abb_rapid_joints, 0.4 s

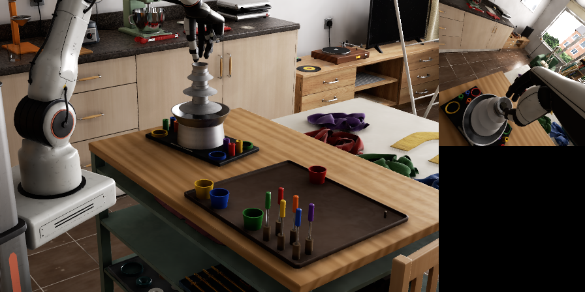R joints 0 21 80 -6 47 -22, 772 34 1199, 2 0 -100, 99 11 2, 29, tips 21 42 177, 34 93 179, 9 92 178, -14 57 94, -30 56 85. Torso joints 595. Base. Camera -938 -1165 1703, 78 51 -37, 55 -84 0
MoveAbsJ [0.3,21.2,80.2,-6.0,47.0,-22.4], vmax, fine, tool0;
g_MoveTo 29.2;
Set_thumb [21.5,41.7,176.8];
Set_index [34.1,92.7,178.5];
Set_middle [9.1,91.9,178.1];
Set_ring [-14.1,57.2,93.8];
Set_little [-29.9,55.8,84.9];
Set_torso [594.9];
Set_base [0.0,0.0,0.0];

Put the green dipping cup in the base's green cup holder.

MoveAbsJ [0.6,20.5,80.1,-6.0,48.0,-23.0], vmax, fine, tool0;
g_MoveTo 21.0;
Set_thumb [21.4,45.9,176.3];
Set_index [33.6,87.4,178.0];
Set_middle [9.1,88.0,177.7];
Set_little [-30.4,55.9,84.7];
Set_base [0.2,0.0,0.0];
